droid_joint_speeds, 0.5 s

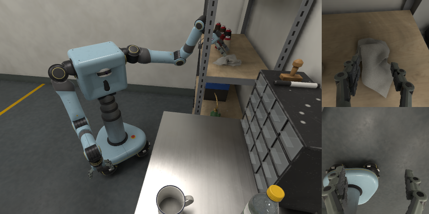R joints 30 0 86 0 -115 0, 488 -241 568, -15 0 -99, 0 -100 0, 104. L joints 67 63 93 38 -108 21, 520 657 1095, 58 41 -70, 59 -81 1, 63. Torso joints 247. Camera 1153 -232 1482, -66 42 -62, 56 83 -3

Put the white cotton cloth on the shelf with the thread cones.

[0.00, 0.00, 0.00, 0.00, 0.00, 0.00, 0.00, -0.03, 0.33, 0.60, 0.54, 0.01, 0.46, 0.40, 0.000]
